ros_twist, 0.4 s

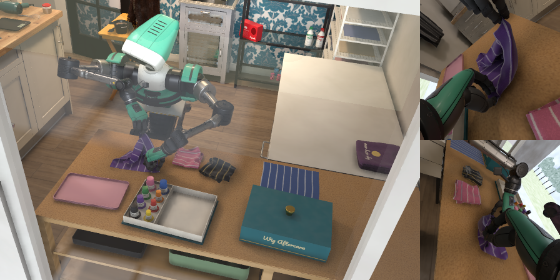R 505 65 914, 0 0 -100, 59 81 0, 0, tips 16 41 125, 24 47 124, 8 51 126, -10 43 56, -22 42 51. L 627 163 815, -2 -2 -100, -6 100 -2, 10, tips 15 -34 124, 24 -60 125, 6 -59 125, -10 -40 64, -21 -39 58. Base. Camera 1950 591 1993, -80 -12 -59, -19 98 7

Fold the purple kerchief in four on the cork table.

right_twist: {linear: {x: -0.055, y: 0.031, z: -0.044}, angular: {x: 0.00, y: 0.02, z: 0.23}}
right_gripper: {position: 0.000}
right_thumb: {thumb_x: 0.000, thumb_y: 0.000, thumb_z: 0.000}
right_index: {index_x: 0.000, index_y: 0.000, index_z: 0.000}
right_middle: {middle_x: 0.000, middle_y: 0.000, middle_z: 0.000}
right_ring: {ring_x: 0.000, ring_y: 0.000, ring_z: 0.000}
right_little: {little_x: 0.000, little_y: 0.000, little_z: 0.000}
left_twist: {linear: {x: 0.000, y: 0.000, z: 0.000}, angular: {x: 0.00, y: 0.00, z: 0.00}}
left_gripper: {position: 0.012}
left_thumb: {thumb_x: 0.000, thumb_y: 0.000, thumb_z: 0.000}
left_index: {index_x: 0.000, index_y: 0.000, index_z: 0.000}
left_middle: {middle_x: 0.000, middle_y: 0.003, middle_z: 0.001}
left_ring: {ring_x: 0.000, ring_y: 0.000, ring_z: 0.000}
left_little: {little_x: 0.001, little_y: 0.000, little_z: 0.004}
cmd_vel: {linear: {x: 0.000, y: 0.000}, angular: {z: 0.000}}
